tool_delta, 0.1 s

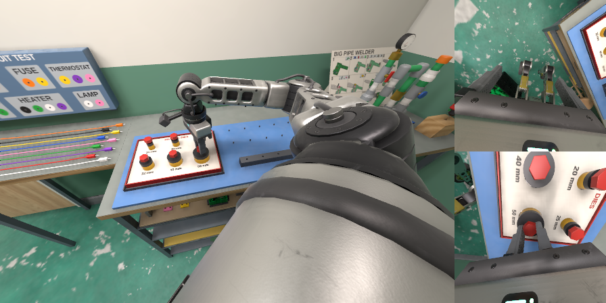R -94 373 381, 0 100 0, -55 0 84, 24. L -338 156 2, 0 100 0, 60 0 80, 110. Base. Head -53 46. Camera 1214, 0 72 70, 100 0 0

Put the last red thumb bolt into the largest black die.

R499501498500500500477 L500500500 B500500500 E500500
